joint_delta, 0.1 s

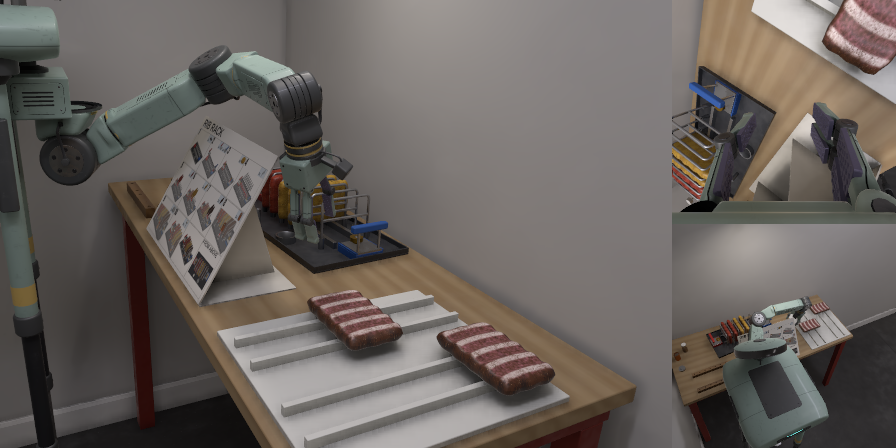R joints 18 121 101 77 74 100 -32, 605 -443 139, 29 19 -94, -79 -50 -35, 67. Torso joints 613. Base. Camera 165 -1387 505, 42 84 -34, 90 -43 5

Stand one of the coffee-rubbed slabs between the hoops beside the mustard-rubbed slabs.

R580485520462544491550504 B500500500
